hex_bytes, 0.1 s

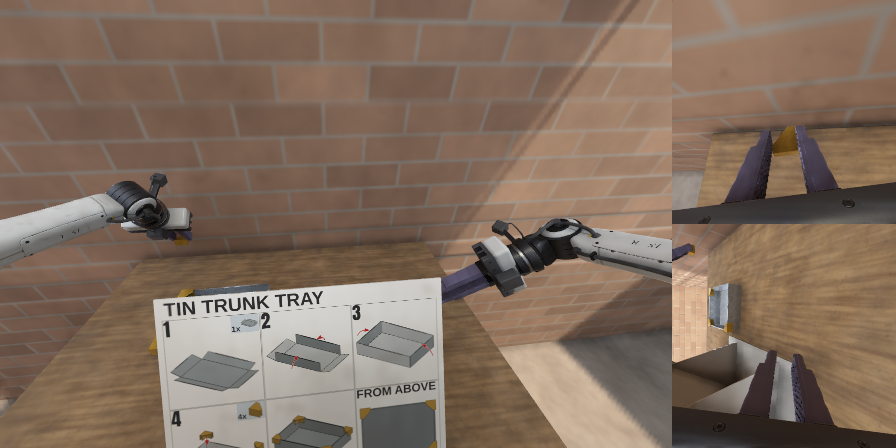R 221 416 353, -79 62 1, 62 79 0, 20. L -463 405 568, -24 76 60, 96 11 24, 31. Base. Camera 530, 0 54 84, 100 0 0

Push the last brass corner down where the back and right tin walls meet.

800800800800800800D7D7FC8367A78B67E0761FFF800800800
